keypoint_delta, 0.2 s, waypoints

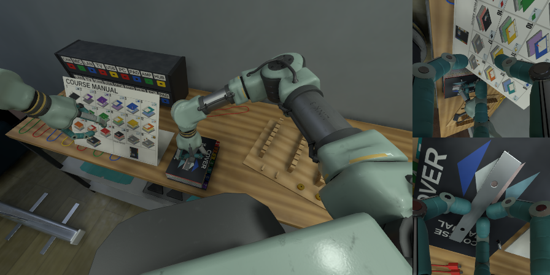R -62 601 373, 0 100 0, -94 0 33, 18, tips 0 -23 132, 12 9 131, -11 9 131. L -364 418 374, 26 89 37, -46 -23 86, 40, tips 0 28 147, 24 -14 146, -24 -14 146. Base. Head -13 52. Camera 652, 0 79 61, 100 0 0

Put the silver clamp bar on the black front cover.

R490460500484500506516500494t500505497i497496498m503496497 L501500500497499504501502497t500500500i500500501m500500501 B500500500
